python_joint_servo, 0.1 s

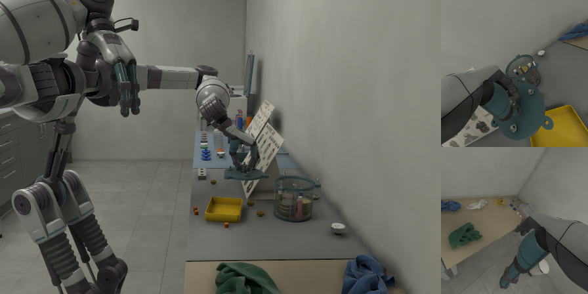R joints 126 81 -72 139 80 -115 90, 461 -386 1298, -1 0 -100, 75 -67 -1, 119, tips 21 -14 152, 30 130 154, 6 130 155. L joints 106 62 -102 131 39 -82 97, 602 242 983, 2 1 -100, -94 -34 -2, 17, tips 21 -40 153, 33 -74 154, 9 -80 155. Torso joints 506. Base. Camera 953 -1176 1417, -29 93 -24, 95 30 1
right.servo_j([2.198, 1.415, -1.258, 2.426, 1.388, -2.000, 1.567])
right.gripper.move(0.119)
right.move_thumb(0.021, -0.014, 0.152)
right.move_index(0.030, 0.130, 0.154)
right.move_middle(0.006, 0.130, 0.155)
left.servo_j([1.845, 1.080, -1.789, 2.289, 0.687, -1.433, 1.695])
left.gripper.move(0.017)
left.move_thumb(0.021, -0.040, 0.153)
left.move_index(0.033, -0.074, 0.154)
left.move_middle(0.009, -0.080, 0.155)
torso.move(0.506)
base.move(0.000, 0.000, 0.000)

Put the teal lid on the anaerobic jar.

right.servo_j([2.202, 1.416, -1.255, 2.426, 1.392, -2.001, 1.567])
left.servo_j([1.886, 1.018, -1.760, 2.198, 0.750, -1.443, 1.672])
left.gripper.move(0.002)
left.move_thumb(0.023, -0.062, 0.145)
left.move_index(0.031, -0.064, 0.150)
left.move_middle(0.008, -0.068, 0.150)
